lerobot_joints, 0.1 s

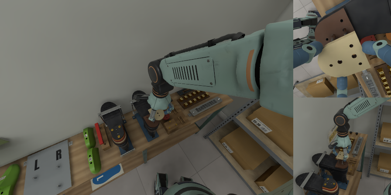R joints -34 4 118 -5 52 58, 313 209 1049, 0 0 -100, 93 -36 0, 64, tips 0 -40 146, 35 20 146, -35 20 147. Torso joints 278. Base. Camera 46 220 1519, 59 9 -80, 14 -99 0
{"j1.pos": -33.8, "j2.pos": 3.7, "j3.pos": 118.2, "j4.pos": -5.3, "j5.pos": 51.9, "j6.pos": 58.0, "grip.pos": 45, "thumb_x.pos": 0.0, "thumb_y.pos": -39.7, "thumb_z.pos": 146.5, "index_x.pos": 34.7, "index_y.pos": 20.1, "index_z.pos": 146.5, "middle_x.pos": -34.6, "middle_y.pos": 20.1, "middle_z.pos": 146.6, "t1.pos": 277.8, "forward.pos": 0.0, "left.pos": 0.0, "turn_left.pos": 0.0}

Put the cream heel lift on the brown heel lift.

{"j1.pos": -36.2, "j2.pos": 3.4, "j3.pos": 118.9, "j4.pos": -5.9, "j5.pos": 51.2, "j6.pos": 60.8, "grip.pos": 35, "thumb_x.pos": 0.0, "thumb_y.pos": -34.7, "thumb_z.pos": 145.3, "index_x.pos": 28.6, "index_y.pos": 15.7, "index_z.pos": 144.7, "middle_x.pos": -27.5, "middle_y.pos": 15.9, "middle_z.pos": 144.7, "t1.pos": 277.8, "forward.pos": -0.2, "left.pos": -0.1, "turn_left.pos": 0.0}
